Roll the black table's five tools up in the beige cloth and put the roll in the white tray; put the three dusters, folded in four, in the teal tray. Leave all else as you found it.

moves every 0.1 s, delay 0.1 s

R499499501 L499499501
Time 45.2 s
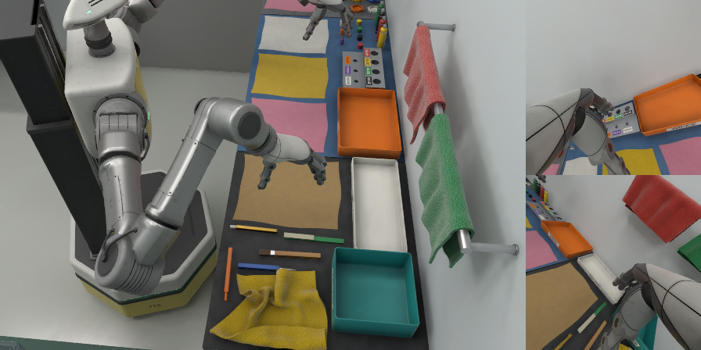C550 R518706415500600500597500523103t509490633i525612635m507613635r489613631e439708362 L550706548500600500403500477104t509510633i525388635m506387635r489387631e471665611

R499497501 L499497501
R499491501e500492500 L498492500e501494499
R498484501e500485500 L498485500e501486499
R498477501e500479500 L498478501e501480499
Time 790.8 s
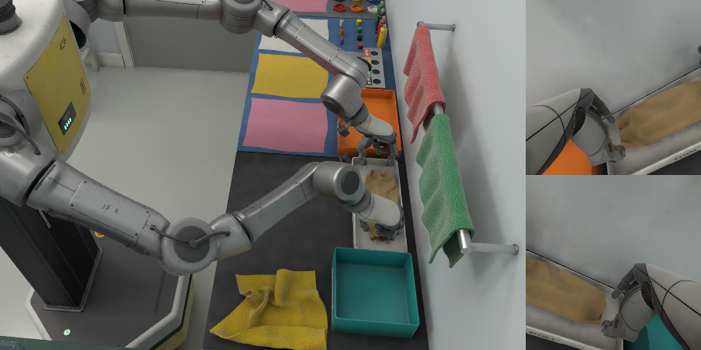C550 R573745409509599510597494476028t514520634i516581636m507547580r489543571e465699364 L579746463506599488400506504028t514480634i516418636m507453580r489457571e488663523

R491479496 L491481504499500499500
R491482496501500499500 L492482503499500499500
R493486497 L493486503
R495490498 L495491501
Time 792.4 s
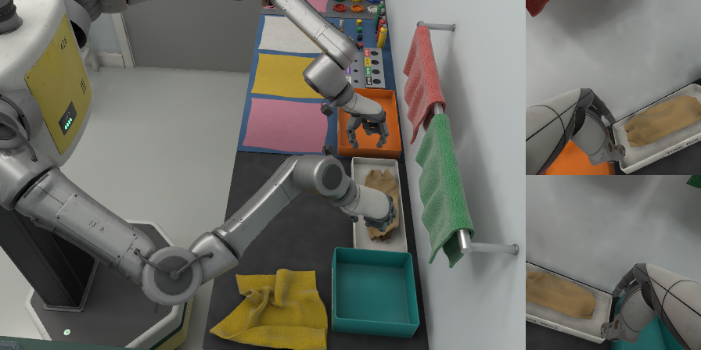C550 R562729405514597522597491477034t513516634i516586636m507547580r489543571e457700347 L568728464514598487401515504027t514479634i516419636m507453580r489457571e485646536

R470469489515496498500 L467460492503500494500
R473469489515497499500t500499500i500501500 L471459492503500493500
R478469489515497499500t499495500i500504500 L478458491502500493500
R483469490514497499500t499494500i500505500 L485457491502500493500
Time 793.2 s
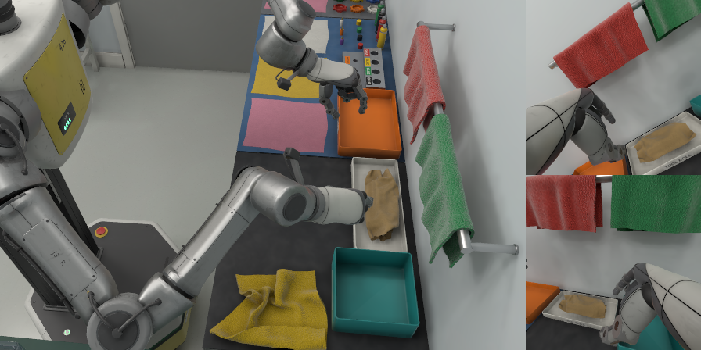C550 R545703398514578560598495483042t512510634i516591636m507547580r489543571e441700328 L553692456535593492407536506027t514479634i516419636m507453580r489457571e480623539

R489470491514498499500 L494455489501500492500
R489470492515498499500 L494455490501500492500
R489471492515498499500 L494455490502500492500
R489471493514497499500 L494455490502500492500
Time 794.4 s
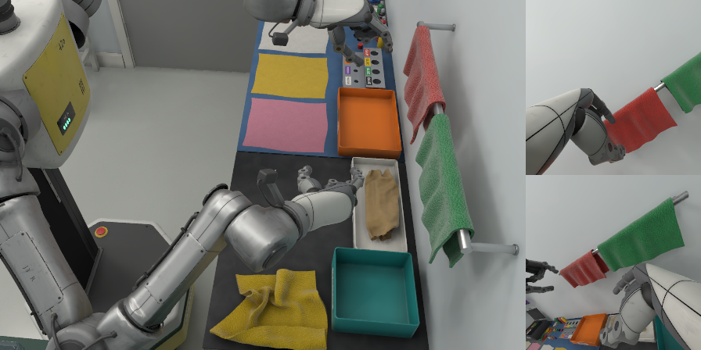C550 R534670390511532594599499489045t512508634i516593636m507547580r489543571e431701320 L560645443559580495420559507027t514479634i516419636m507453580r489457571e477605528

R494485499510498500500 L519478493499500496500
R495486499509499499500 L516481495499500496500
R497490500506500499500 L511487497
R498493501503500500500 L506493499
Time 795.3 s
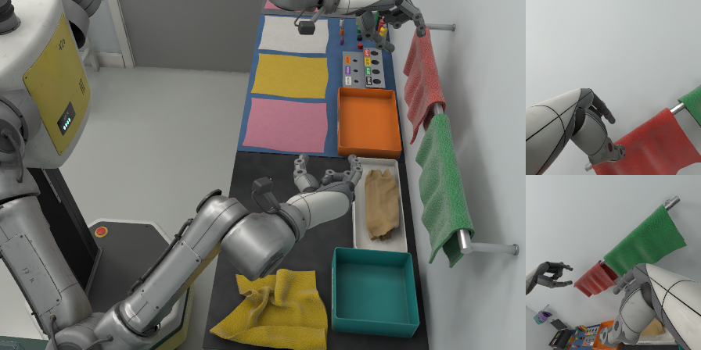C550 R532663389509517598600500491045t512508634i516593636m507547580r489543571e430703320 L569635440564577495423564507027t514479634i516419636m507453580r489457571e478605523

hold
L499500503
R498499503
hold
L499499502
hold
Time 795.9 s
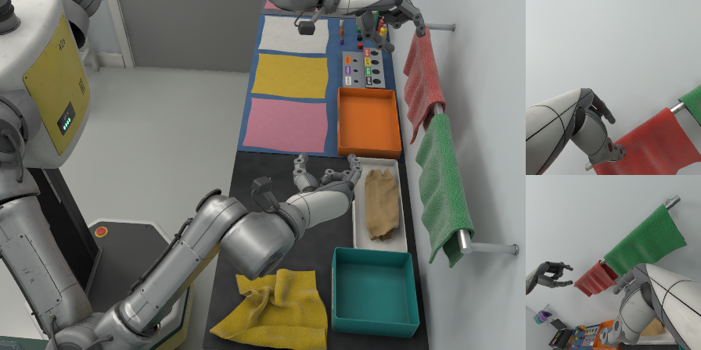C550 R532663389509518598600500491045t512508634i516593636m507547580r489543571e430703320 L569636440564577494423564507027t514479634i516419636m507453580r489457571e478605523

hold
L500499501t500502500i500498500
L502500501500500502500
L507501500500500505500
L511502498500500508500
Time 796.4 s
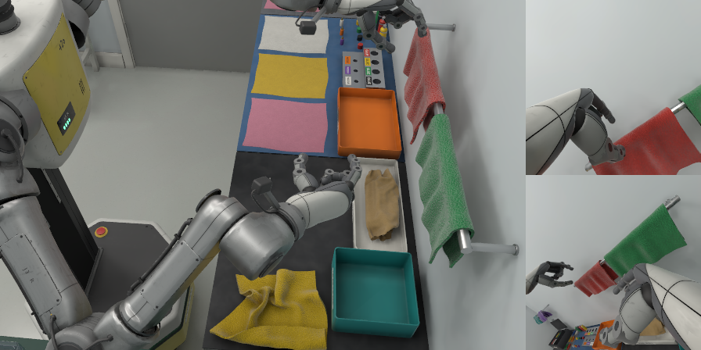C550 R532663389509518598600500491045t512508634i516593636m507547580r489543571e430703320 L570636440562578495422562507029t513481634i516417636m507453580r489457571e478605522

L513503497501500510500
L514503497501501511500
L514503497500501510500
L513504498500500509500
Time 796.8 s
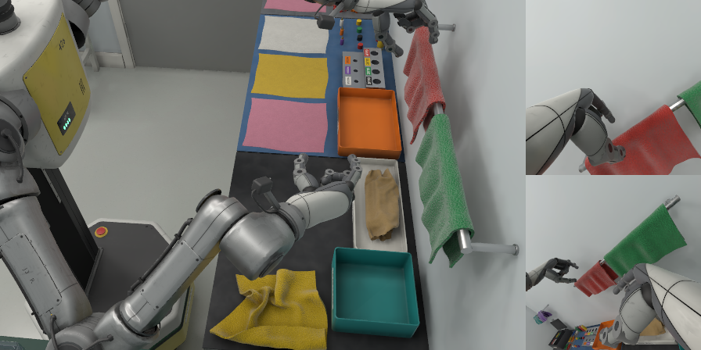C550 R532663389509518598600500491045t512508634i516593636m507547580r489543571e430703320 L576638438549587496413549508030t513481634i516417636m507453580r489457571e480608516

L510506500500500506500
L507507500500500503500
L505508501
L503508501
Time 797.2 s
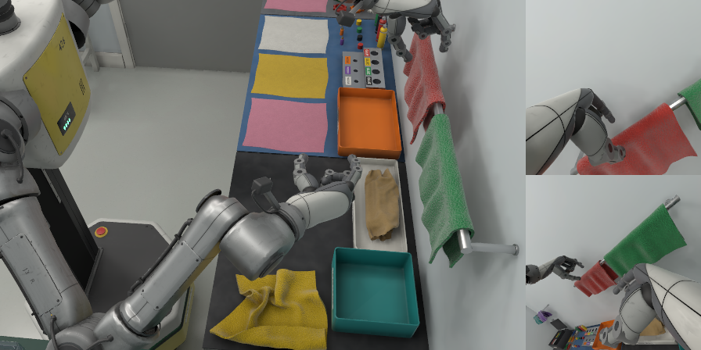C550 R532663389509518598600500491045t512508634i516593636m507547580r489543571e430703320 L580641437542591496410542508030t513481634i516417636m507453580r489457571e482611511

L503508501
L503509501
L503509501500500500500
L503509501
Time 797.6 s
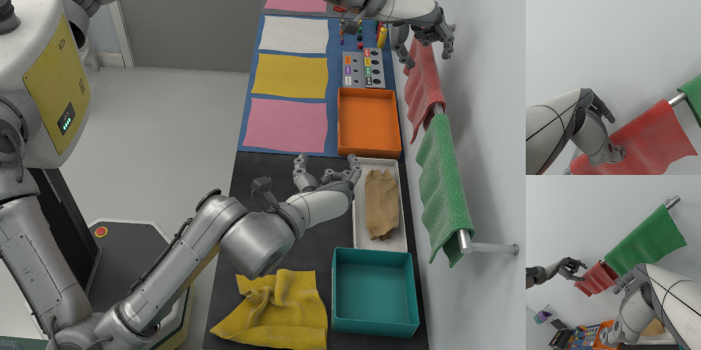C550 R532663389509518598600500491045t512508634i516593636m507547580r489543571e430703320 L582645437542591496410542508030t513481634i516417636m507453580r489457571e483613511

L503508501
L502507501
L501504501
L500502501
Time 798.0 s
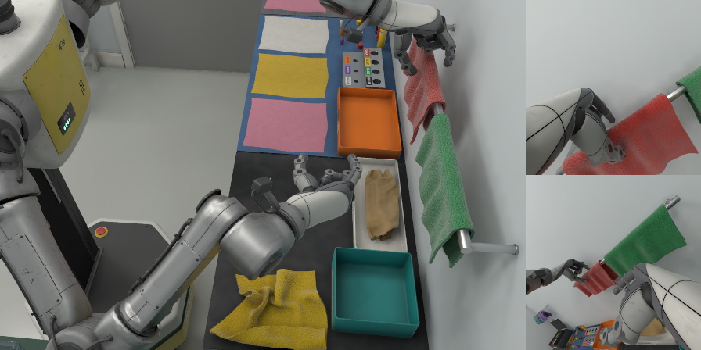C550 R532663389509518598600500491045t512508634i516593636m507547580r489543571e430703320 L584649437542591496410542508030t513481634i516417636m507453580r489457571e484615510

hold
hold
hold
L498499502t501496500i500505500
Lt501494500i500506500
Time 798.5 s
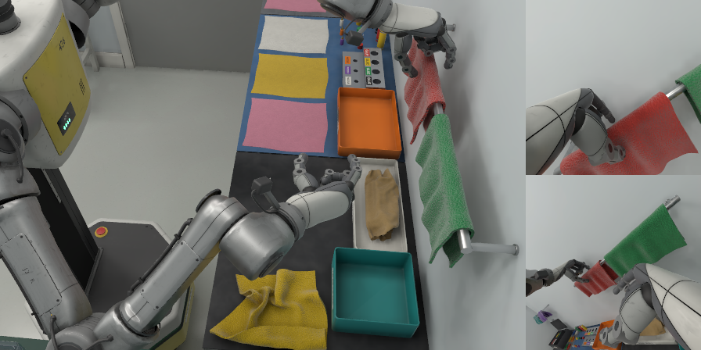C550 R532663389509518598600500491045t512508634i516593636m507547580r489543571e430703320 L584649437542591496410542508029t513480634i516418636m507453580r489457571e484615510

Li500506500
Lt501495500i500505500
L498499501t500497499i500506499
Lt500500499i500502500
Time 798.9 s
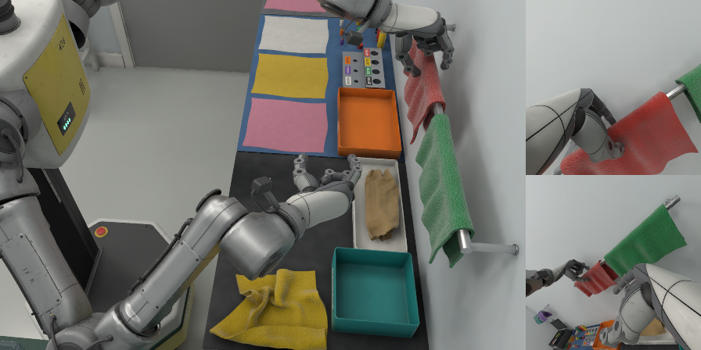C550 R532663389509518598600500491045t512508634i516593636m507547580r489543571e430703320 L584650437542591496410542508018t515474634i517425636m507453580r489457571e484615510

Lt500499500
L498499502
L497499502t500499501
hold
hold
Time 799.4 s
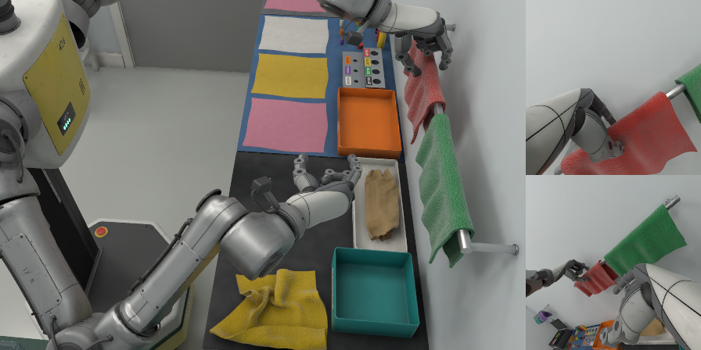C550 R532663389509518598600500491045t512508634i516593636m507547580r489543571e430703320 L584650437542591496410542508018t515473634i517425636m507453580r489457571e484615510

L498499501t500498500i499504500
Lt501495500i500507500
Lt501494500i500507500
Lt501495500i501508500
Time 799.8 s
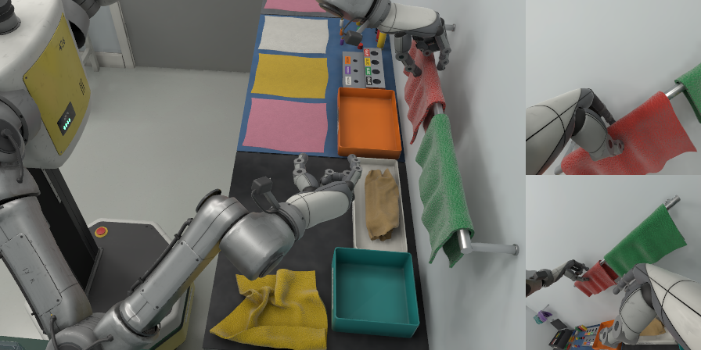C550 R532663389509518598600500491045t512508634i516593636m507547580r489543571e430703320 L584649437542591496410542508012t515469634i516430636m507453580r489457571e484615510

Lt501495500i501508499
Lt501495500i501509499
Lt501494500i500505499
Lt501493500
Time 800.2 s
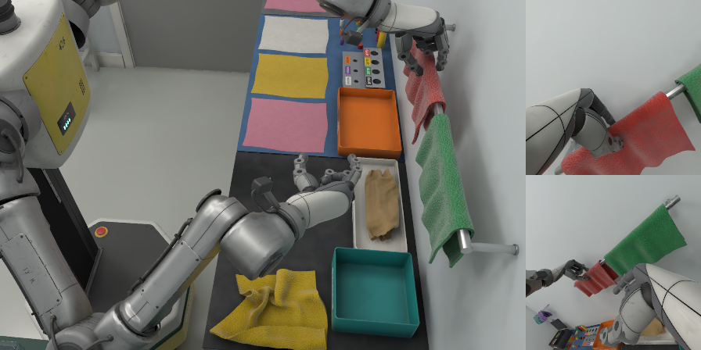C550 R532663389509518598600500491045t512508634i516593636m507547580r489543571e430703320 L584649437542591496410542508009t516467635i516431637m507453580r489457571e484615510

Lt501495499i501509498
Lt501490497i502515496m500500498r500500499
Lt502487496i503518495m500500496r500500497
Lt502487496
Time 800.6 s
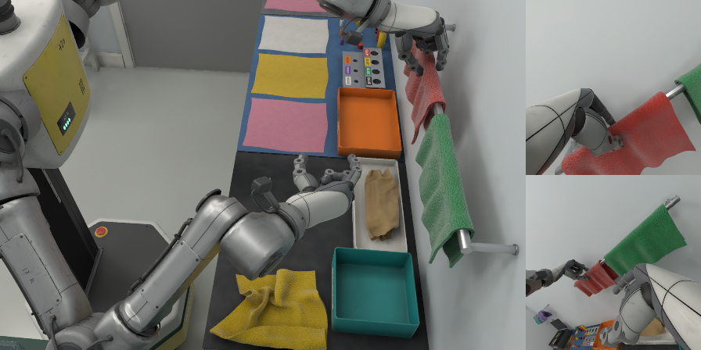C550 R532663389509518598600500491045t512508634i516593636m507547580r489543571e430703320 L584649437542591496410542508008t516466635i516431637m507453578r489457570e484615510

Lt501487497m500500497r500500497
Lt501488497m500500497r500500497
Lt501488497m500500497r500500497
Lt501487496m500500497r500500497
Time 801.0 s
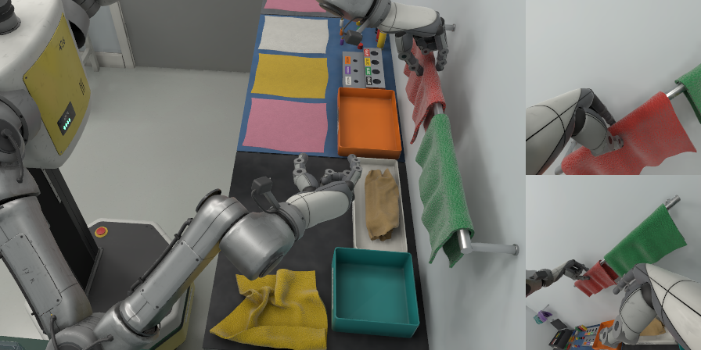C550 R532663389509518598600500491045t512508634i516593636m507547580r489543571e430703320 L584649437542591496410542508008t516466635i517432637m507453574r489457566e484615510

Lt501487497m500500497r500499497
Lt501487497m500500497r500499497
Lt501488497m500500497r500499497
Lt501488496m500500497r500499498
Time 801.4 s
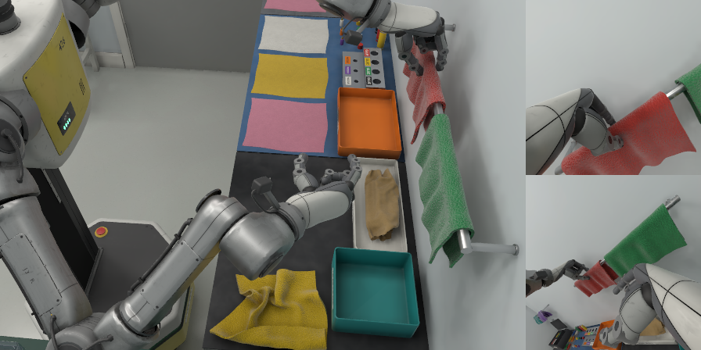C550 R532663389509518598600500491045t512508634i516593636m507547580r489543571e430703320 L584649437542591496410542508008t516466635i517432637m507453571r489456563e484615510

Lt501488496m500499497
Lt501488496r500498499
Lt501487497
Lt501487497
Lt501487497
Lt501487497
Lt501487497
Lt501487497
L497499501t501488496
L497497501t501488496
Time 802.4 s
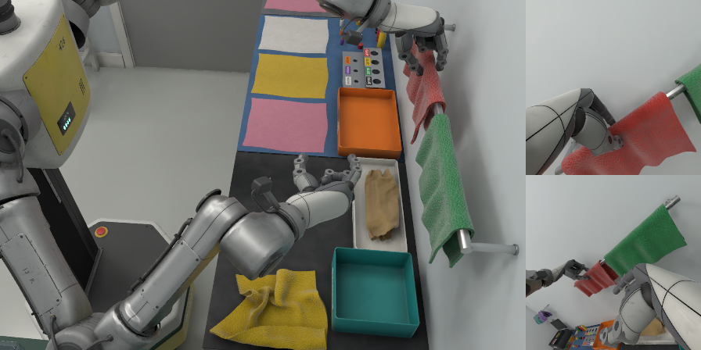C550 R532663389509518598600500491045t512508634i516593636m507547580r489543571e430703320 L584649437542591496410542508008t516466635i517431637m507452568r489453561e484615510

L496496501t501488496
L495494501t501487497
R498498501 L495493502t501487497
L495493502t501488497
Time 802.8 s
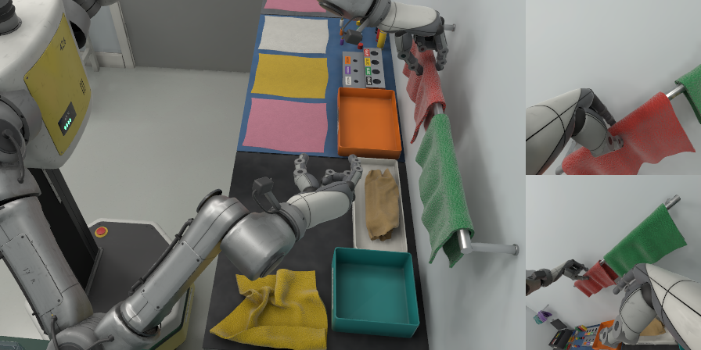C550 R532663389509517598600501491045t512508634i516593636m507547580r489543571e430703320 L583649437542591496410542508008t516466635i517431637m507452568r489453561e484614510

L494492502t501488496
L495492501t501488496
L495493501t501488497
L496495502t501489497
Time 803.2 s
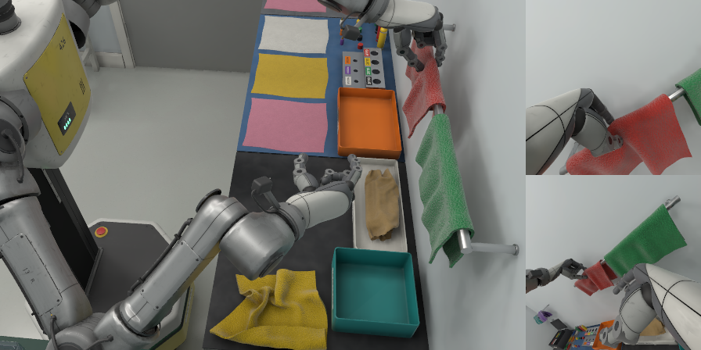C550 R532662389509518598600500491045t512508634i516593636m507547580r489543571e430703320 L582646437542591496410543508000t517460633i517436636m507452568r489453561e483613511

L498498502t500493498
L498498502t500494499
L497496502t500495499
L496495502t500494498
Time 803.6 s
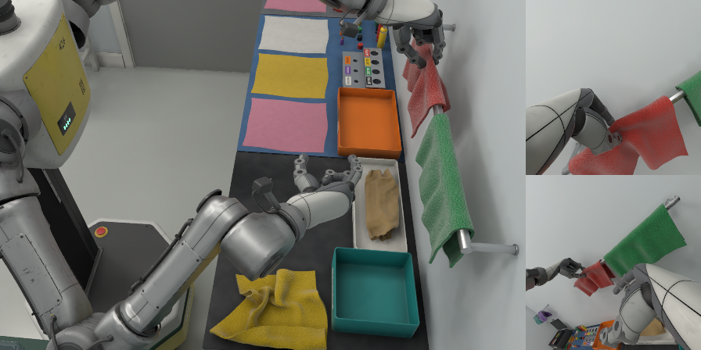C550 R532663389509517598600500491045t512508634i516593636m507547580r489543571e430703320 L582645437542591496410542508000t517459634i518438636m507452568r489453561e483613511

L496495502t500494498i501511497
L497496502t500494498
L497496502t500494498
L497496502t500493498
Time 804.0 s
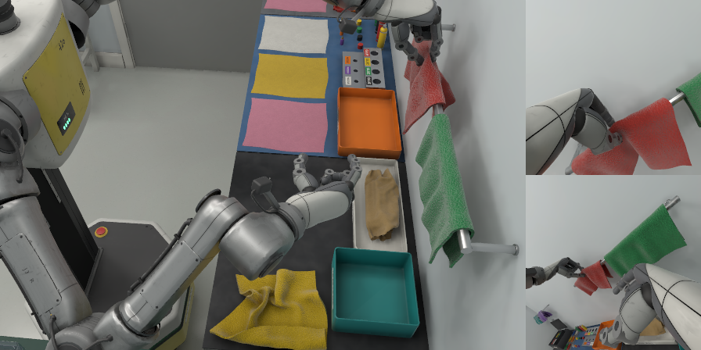C550 R532663389509518598600500491045t512508634i516593636m507547580r489543571e430703320 L581644437542591496410542508000t517460634i517440636m507452568r489453561e482612511

L497495501t500493498
L497495501t500493498
Lt501493498
Lt501493498
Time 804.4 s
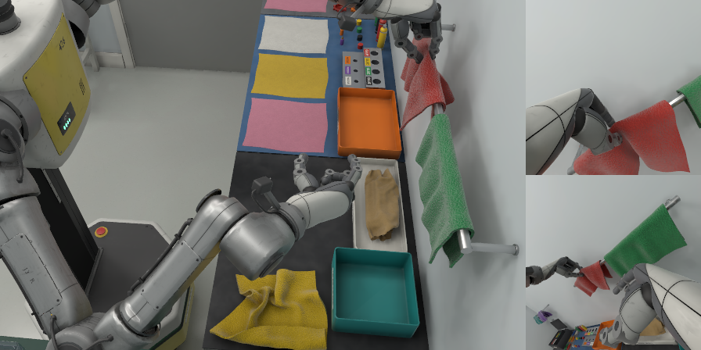C550 R532663389509517598600500491045t512508634i516593636m507547580r489543571e430703320 L580642437542591496410542508000t517460634i517440635m507452568r489453561e482611511

Lt501493498
Lt501493498
Lt501493498
Lt501493498
